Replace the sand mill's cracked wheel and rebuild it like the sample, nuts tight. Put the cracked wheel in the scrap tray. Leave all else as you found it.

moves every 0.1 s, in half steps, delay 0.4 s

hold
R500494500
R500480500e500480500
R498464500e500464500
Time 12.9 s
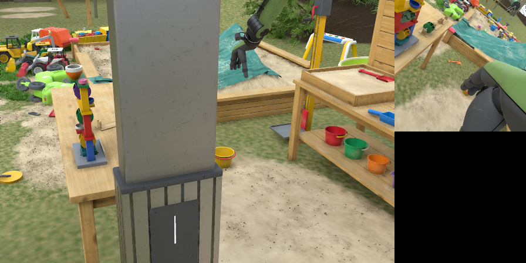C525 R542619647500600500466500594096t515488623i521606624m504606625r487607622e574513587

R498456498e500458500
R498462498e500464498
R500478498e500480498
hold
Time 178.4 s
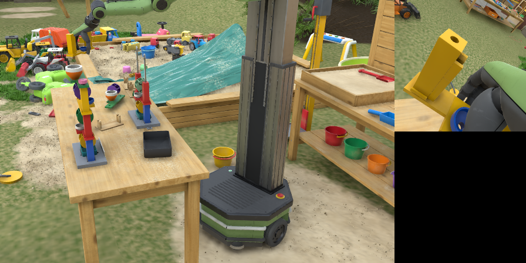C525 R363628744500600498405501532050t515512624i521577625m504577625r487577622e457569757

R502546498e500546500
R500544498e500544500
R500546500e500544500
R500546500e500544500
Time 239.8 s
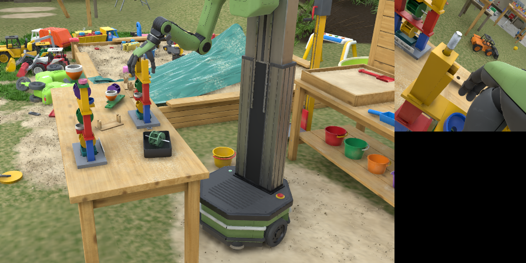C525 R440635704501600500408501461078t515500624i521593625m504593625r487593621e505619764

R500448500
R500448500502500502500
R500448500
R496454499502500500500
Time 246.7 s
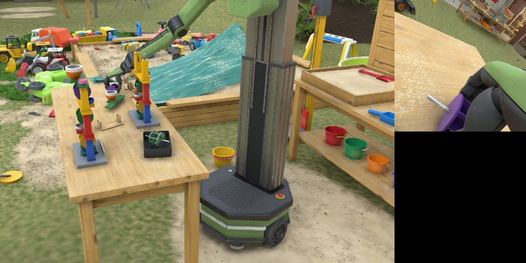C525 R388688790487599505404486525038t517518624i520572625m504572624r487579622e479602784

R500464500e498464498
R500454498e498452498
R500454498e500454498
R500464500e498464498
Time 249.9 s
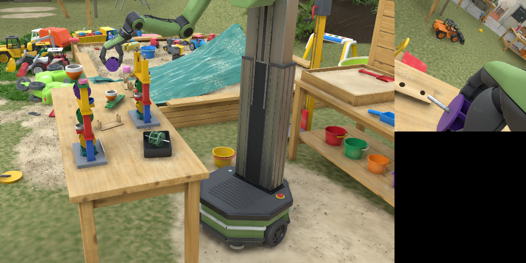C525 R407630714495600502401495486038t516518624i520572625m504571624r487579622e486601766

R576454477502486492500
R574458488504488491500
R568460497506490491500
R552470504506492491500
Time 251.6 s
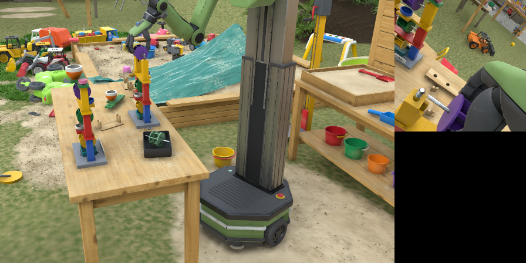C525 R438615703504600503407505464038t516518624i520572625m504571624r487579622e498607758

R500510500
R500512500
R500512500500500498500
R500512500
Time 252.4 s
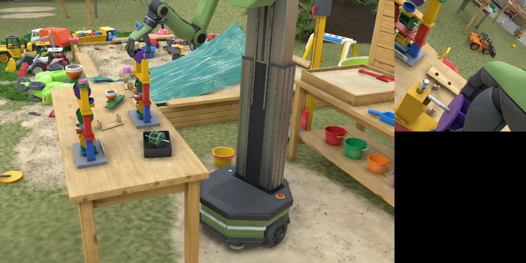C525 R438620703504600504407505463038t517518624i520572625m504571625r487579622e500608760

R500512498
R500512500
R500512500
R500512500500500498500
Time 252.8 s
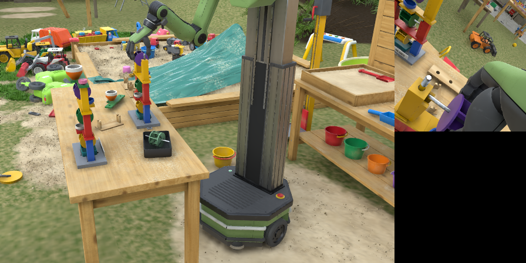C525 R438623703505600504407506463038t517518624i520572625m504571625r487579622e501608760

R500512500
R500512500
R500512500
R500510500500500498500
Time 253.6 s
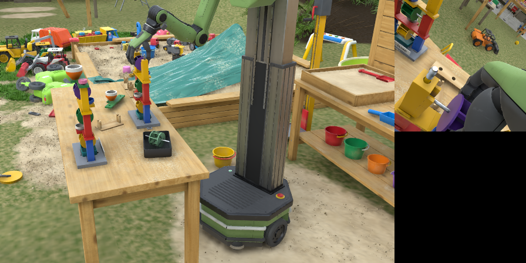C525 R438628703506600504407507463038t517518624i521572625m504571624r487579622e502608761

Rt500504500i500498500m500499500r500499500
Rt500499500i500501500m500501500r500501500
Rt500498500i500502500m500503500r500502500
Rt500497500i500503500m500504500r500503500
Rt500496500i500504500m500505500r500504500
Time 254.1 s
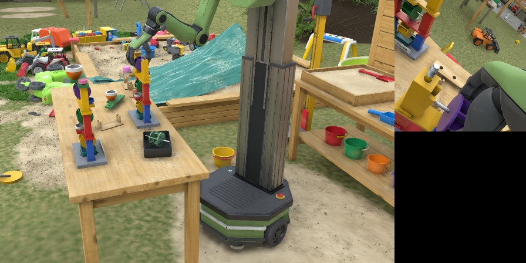C525 R438628703506600505407508463038t517518624i521572625m504571624r487579622e502608761

Rt499487500i500515500m500514501r500511500
Rt499482500i500519500m500518501r500514500
Rt499489500i500514500r500509499
Rt499496500m500507500r500502499
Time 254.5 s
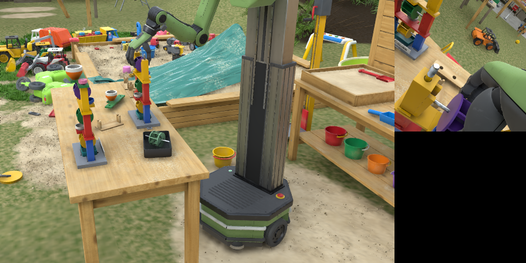C525 R438628704506600505407508463045t517514624i521575625m504575624r487583622e503608761

hold
hold
hold
R500484498502498500500t500495500i500506500m500506500r500506500
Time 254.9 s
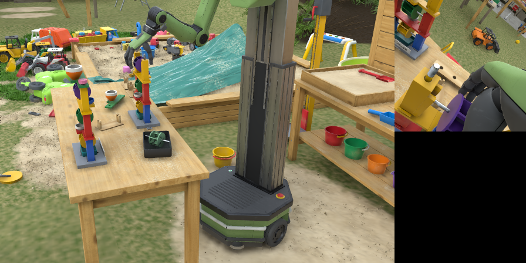C525 R438628703506600505407508463078t515500624i521593625m504593625r487594621e503608761

R500468498
R500456500
R500452500502500500500
R500448500502500500500
R500448500502500500500
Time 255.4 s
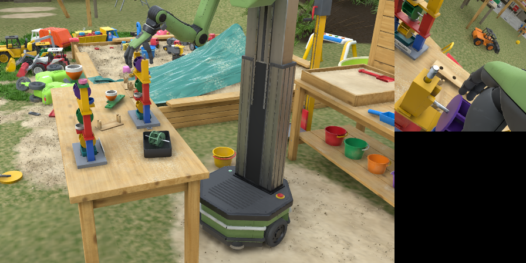C525 R438625703506600505408508462087t515496624i521598625m504597625r487599621e501608760

R498450500
R492458500502502500500
R467484503502506502500
R437512510501512504500
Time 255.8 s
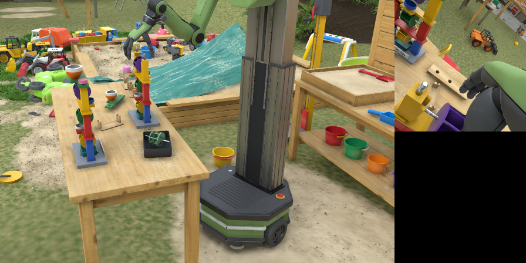C525 R438615703506600507408508463089t515495624i521599625m504598625r487600621e497606756

R413524515500516508500
R404524519500516508500
R408526522500516508500
R416534524496518507500
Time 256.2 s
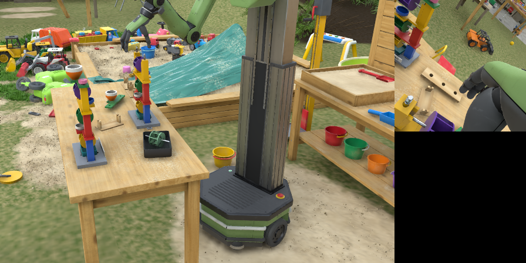C525 R432611704504600508406506467089t515495624i521599625m504598625r487600621e491603755

R427554528495520505500
R438574536493522503500
R453584550496522501500
R465586560498520500500
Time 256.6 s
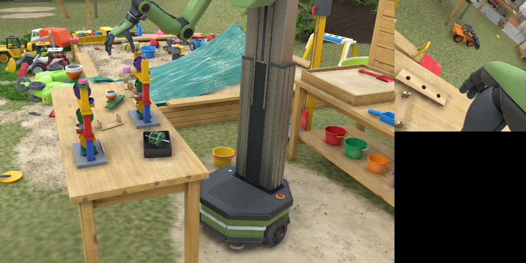C525 R413617708500600507402502479089t515495624i521599625m504599625r487600621e483599758

R473582572502518498500
R478576577505518497500
R481572582507518497500
R482568580505518497500
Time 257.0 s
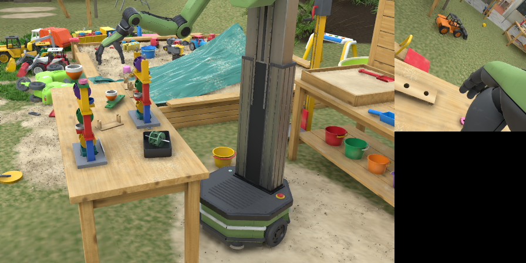C525 R402633717501600505400501494089t515495624i521599625m504599625r487600621e482598764

R482564578504516499500
R486558571502514500500
R488554567500514502500
R490548561499514504500
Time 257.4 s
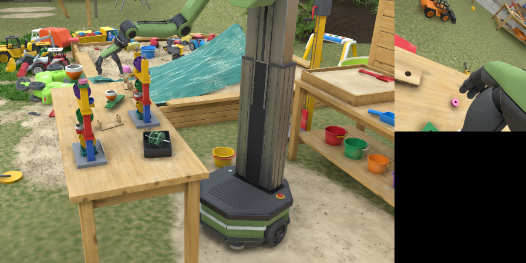C525 R398649733504600508400503507089t515495624i521599625m504599625r487600621e482598770

R490540551499510504500
R492530537499506504500
R498516520500504502500
R500506508
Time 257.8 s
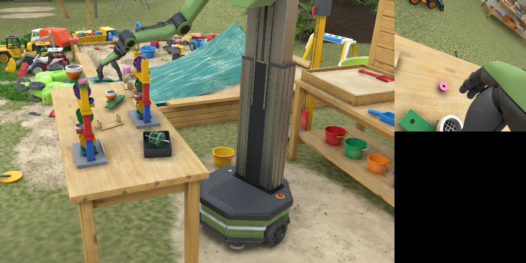C525 R395659746504600508401503516089t515495624i521599625m504599625r487600621e482597773

hold
hold
hold
R500510500e500510500
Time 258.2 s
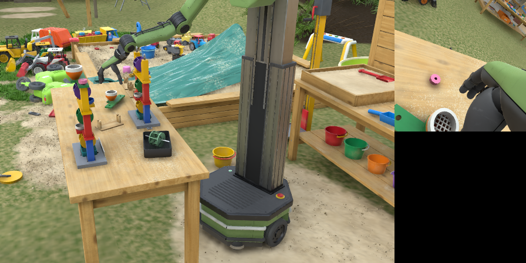C525 R394665752503600507402502520089t515495624i521599625m504599625r487600621e482596775

R500526500e500528500
R500542498e500542500
R500544498e500546500
R500540498e500542500
R500526498e500526498
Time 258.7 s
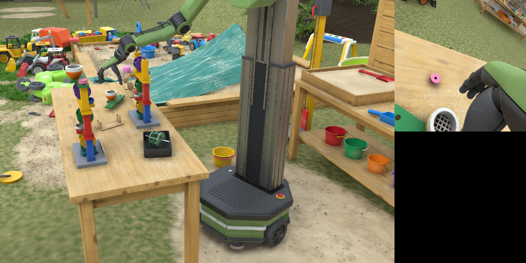C525 R394667752503600507402501520089t515495624i521599625m504599625r487600621e481599775

hold
hold
R502498500
hold
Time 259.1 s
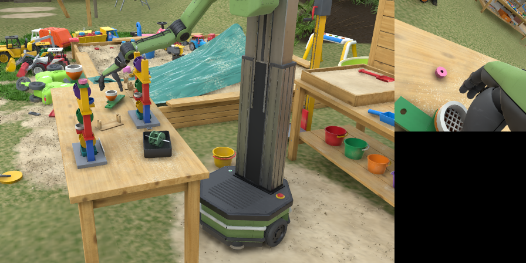C525 R394675752503600507402502520089t515495624i521599625m504599625r487600621e481607775

hold
R500512502498502502500
R500526502496502501500
R502538500494502501500
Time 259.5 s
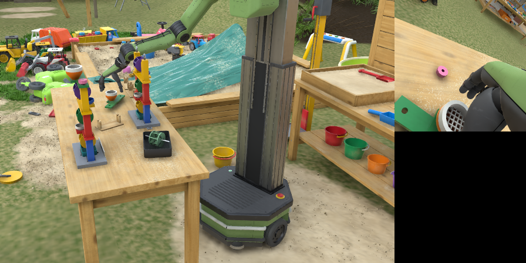C525 R394675752503600507402501520089t515495624i521599625m504599625r487600621e482607776

R500542500494500501500
R500546502494500501500
R500544502494500501500
R502538500494500501500
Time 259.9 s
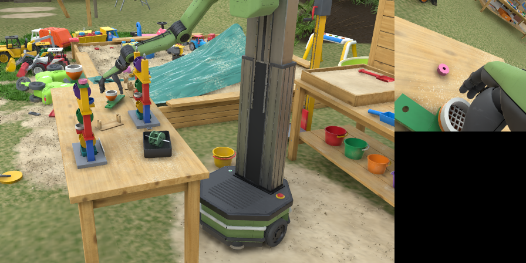C525 R394680752503600504402502521089t515495624i521599625m504599625r487600621e481607774

R500526500496500501500
R500514502
hold
hold
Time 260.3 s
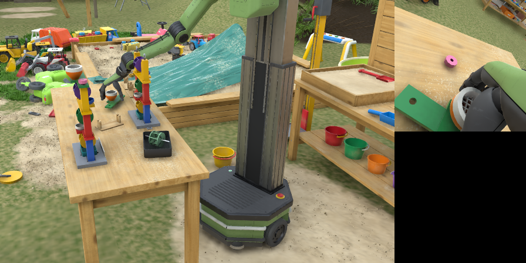C525 R394689752502600499402502521089t515495624i521599625m504599625r487600621e480607769

hold
Rt500508500i500491500m500492500r500491500
Rt500512500i500488500m500488500r500487500
R500498500t500511500i500489500m500488500r500488500
Rt500511500i500488500m500488500r500488500
Rt500511500i500488500m500488500r500488500
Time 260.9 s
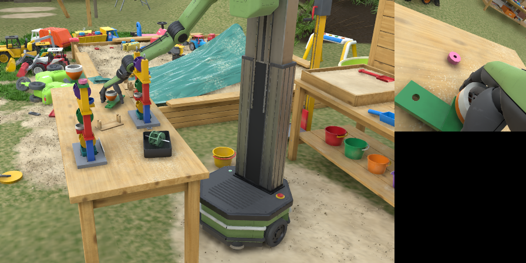C525 R394691752502600499402502521088t515495624i521599625m504598625r487599621e479607768

Rt500510500i500490500m500493500r500494500
Rt500496500i500501500m500498500r500495500
Rt500507499i500497499r500499500
Rt500516498i500492499m501497499r500499500
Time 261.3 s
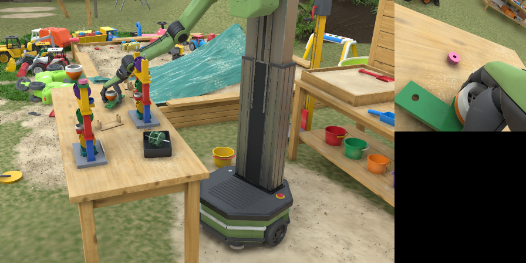C525 R394691752502600499402502521057t515510625i521582626m504582625r487582621e479607768

Rt501524496i500488498m501495498r500498500
Rt501521497
Rt501523496i499486498m500492498
hold
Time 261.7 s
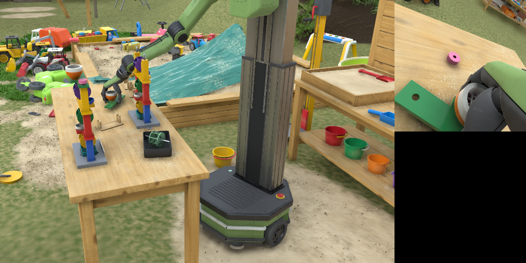C525 R394691752502600499402502521053t516511625i521579625m504579626r487578622e479607768

Rm500492499r501497499
Ri500486498
hold
hold
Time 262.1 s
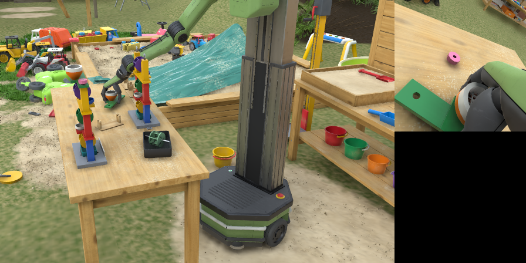C525 R394691752502600499402502521051t516513624i521579625m504578625r487578622e479607768

hold
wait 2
R502496500
R502486500e502488502
R500472500e500470500
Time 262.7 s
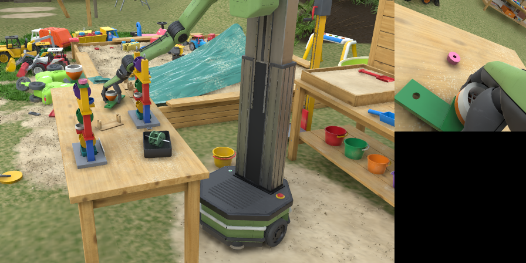C525 R394691752502600499402502521050t516513624i521578625m504578625r488578621e479607768

R500456498e500460500
R500446498e504460509
R500444500e506460509
R502452502e503458505
R502458500e500456500
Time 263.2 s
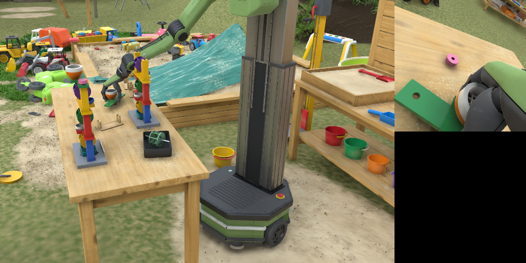C525 R394687753502600499402502521050t516513624i521578625m504578625r488578621e480602769

R500456500e500456500
R500456498e500456500
R500456500e500456500
R500458500e500456500
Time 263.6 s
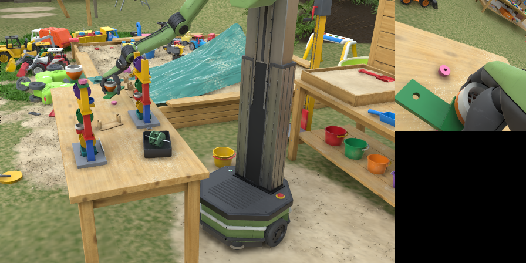C525 R394676753502600499402502521050t516513624i521578625m504578625r488578621e480593770

R500456500e500458500
R500458500e500456500
R502466500e497456493
R500480500e496466491
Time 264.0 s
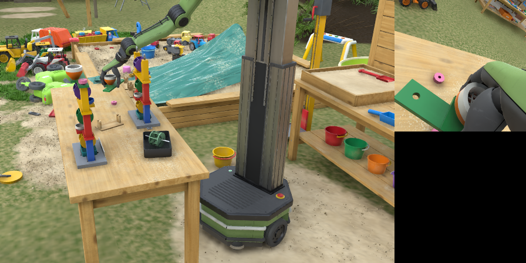C525 R394668752502600499402502521050t516513624i521578625m504578625r488578621e480586770

Re497484493
hold
hold
hold
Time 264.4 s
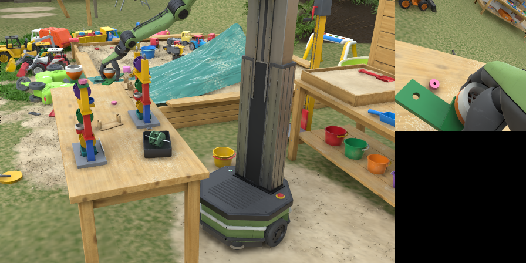C525 R394660752502600499402502521050t516513624i521578625m504578625r488578621e480577769

hold
R502484488
R505470476500502498500
R508452463
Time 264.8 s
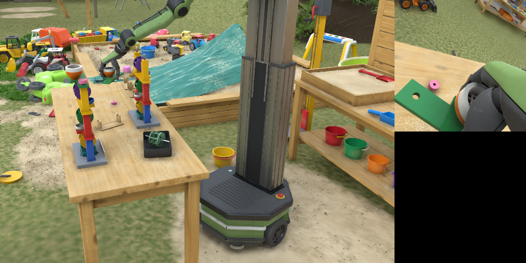C525 R394659752502600499402502521050t516513624i521578625m504578625r488578621e479575768

R512440453
R515424444500498498500t500523496r500498500
R523414439500496498500
R529408437500492500500
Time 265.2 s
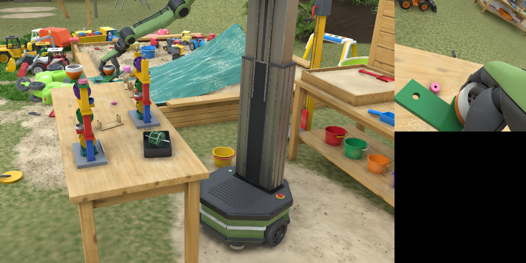C525 R395654748503600499402503522050t516513624i521578625m504578625r488578621e481576770

R534410435500490502500
R538412434500486502500
R542416435500482500500
R548420432502476500500
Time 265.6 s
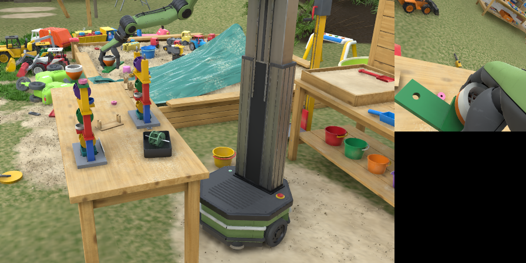C525 R399637737503600499402503519050t516513624i521578625m504578625r488578621e484578772

R555426432502472500500
R565438434502468500500
R572452437502464500500
R571470443502466500500
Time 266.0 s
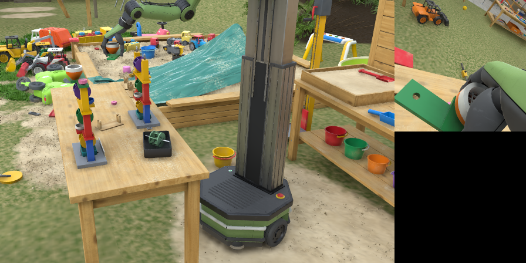C525 R407619724502600500400502507050t515513624i521578625m504578625r488578621e487580771

R565484452500470500500
R561496459500474498500
R559504463498476498500
R551506468498480498500
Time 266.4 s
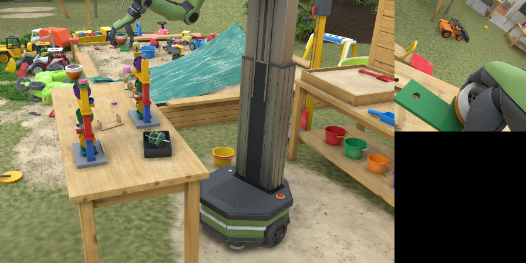C525 R421608712501600502402501483050t515513624i521578625m504578625r488578621e493584767

R542506476498484498500
R523502486
R509502494
hold
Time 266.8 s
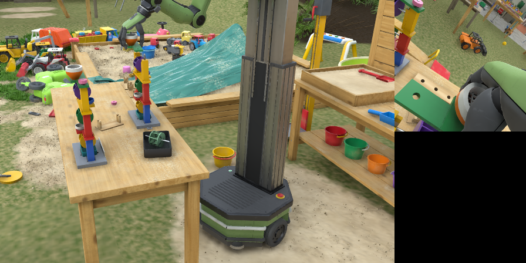C525 R433609704502600502406502466050t515513624i521578625m504578625r488578621e501587763

hold
hold
hold
R500502500
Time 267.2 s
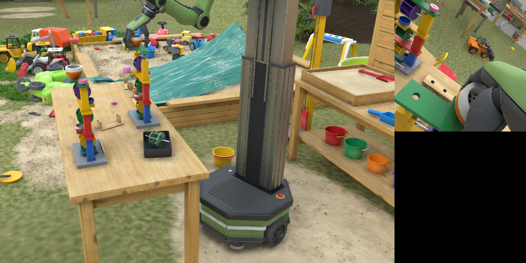C525 R436609703502600501407503462050t515513624i521578625m504578625r488578621e503588762

R500506500
R500510500
R500510500
R500508500498500500500
R500508498
hold
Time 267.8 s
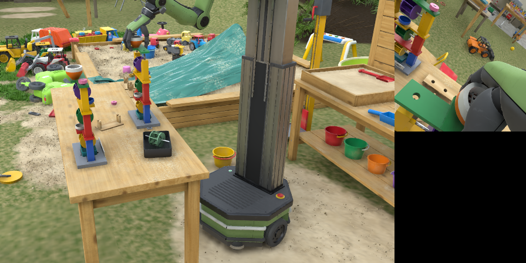C525 R436610702502600501407503462050t515513624i521578625m504578625r488578621e504588762

hold
hold
R500502500
R500514500e500516502
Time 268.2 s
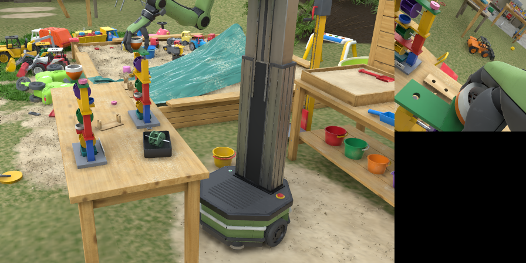C525 R436612702502600500407502462050t515513624i521578625m504578625r488578621e504588763

R500528500e500530502
R500532500e500536500
R500518500e500522500
hold
hold
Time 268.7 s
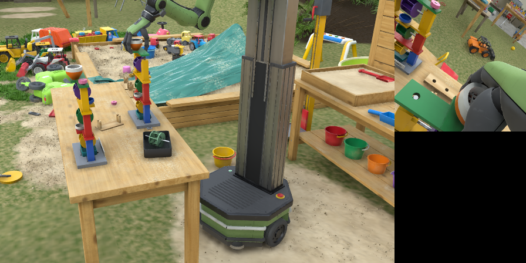C525 R436614702502600500407502462050t515513624i521578625m504578625r488578621e505591763

Rt500521497i500488499
Rt500510499i500494499m500496499r500499500
Rt500499500i500500499m500501500r500501500
R500502500t500498500i500502500m500502500r500502500
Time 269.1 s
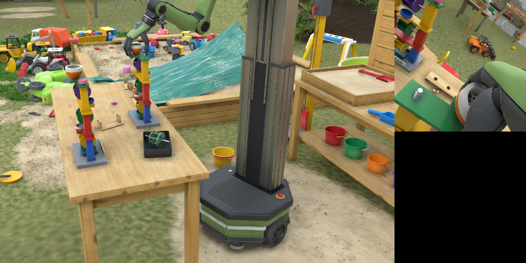C525 R436618702502600500407502462050t515513624i521578625m504578625r488578621e504594763

Rt500498500i500503500m500503500r500503500
Rt500497500i500504500m500504500r500504500
Rt500493500i500508500m500509500r500510500
Rt500486500i500516500m500516500r500517500
Rt500487500i500515500m500515500r500515500
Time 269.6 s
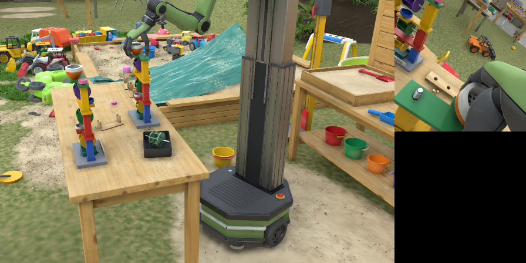C525 R436618702502600500407502463055t515510624i521581625m504580625r488580622e504594763

Rr500509500
hold
hold
hold
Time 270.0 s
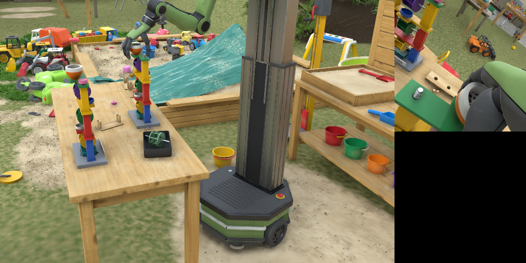C525 R436618702502600500407502462084t515497625i521596625m504596626r488596622e505594763

hold
R500488500
R500476500502500500500
R500466500
R500462500502500502500
R500458500
R500458500502500500500
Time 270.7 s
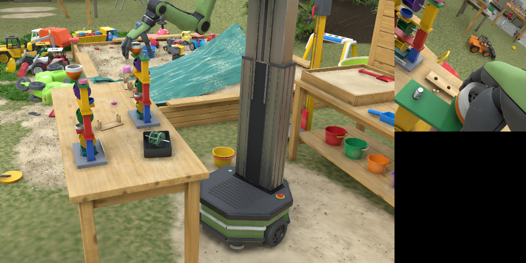C525 R436616702502600501407502463090t515494624i521599625m504599625r488599622e504594762

R500458500
R500464500502500500500
R500478500
R500492500
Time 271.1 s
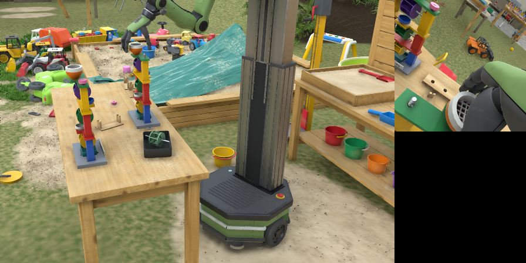C525 R436608702501600501407502463090t515494624i521599625m504599625r488599622e501593760

hold
hold
R495498505501496504500t500504500i500495500m500496500r500497500
R489494514504494509500t500512500i500487500m500488500r500489500
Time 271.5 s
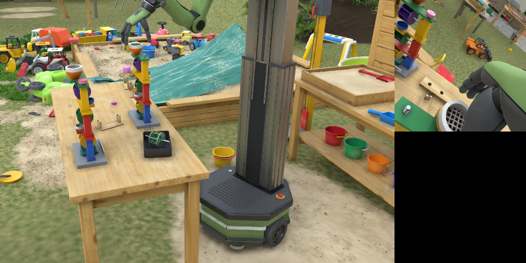C525 R436603702501600503407502463090t515494624i521599625m504599625r488599622e498592759

R473496531509494516500t500512500i500487500m500488500r500489500
R460500547512494519500t499511500i500487500m500488500r500489500
R446506556514496519500t499511500i500494500m500488500r500489500
R439514559517498516500t500510500i500495500m500495500r500494500
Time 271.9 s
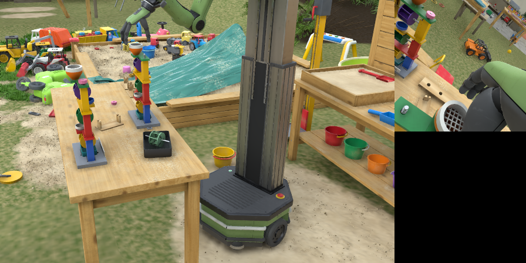C525 R435602704498600504408499461079t516499625i521593625m504594625r488595622e498592760

R435524560516502513500t500503500i500496500m500495500r500495500
R433534560512506511500t500502500r500497500
R430544561507514506500t500502500
R428556561504520501500t501510499i499495500m500497499
